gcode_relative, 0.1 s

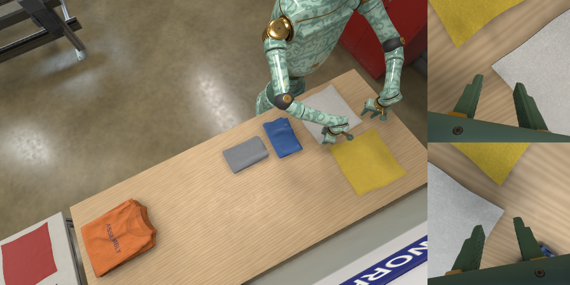R 518 -146 886, -3 4 -100, 69 -72 -4, 41. L 510 140 885, -3 -3 -100, -72 -69 4, 42. Base. Camera 738 -821 2189, -36 8 -93, 45 89 -9

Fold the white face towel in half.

T1 G91 G1 X-1.9 Y1.4 Z-10.9
T2 G91 G1 X-0.8 Y-0.6 Z-11.2
